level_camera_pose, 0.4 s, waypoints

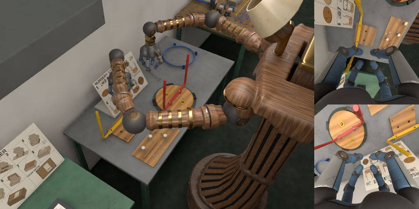R -33 1221 1399, 1 100 -1, -97 1 26, 38, tips 0 -29 179, 29 0 179, 0 29 179, -28 0 179. L -201 1214 1144, 1 100 1, 90 -1 45, 38, tips 0 28 178, 29 0 179, 0 -29 179, -29 0 179. Base. Camera 1579, 1 75 66, 100 -1 0
R492805600501600499403501526038t500500500i500500500m500500500r500500500 L450804536501600501590499545038t500500500i500500500m500500500r500500500 B500500500

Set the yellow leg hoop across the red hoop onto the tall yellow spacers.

R458808580500600500401500512038m500501501 L416808515500600501589499545038i500500499
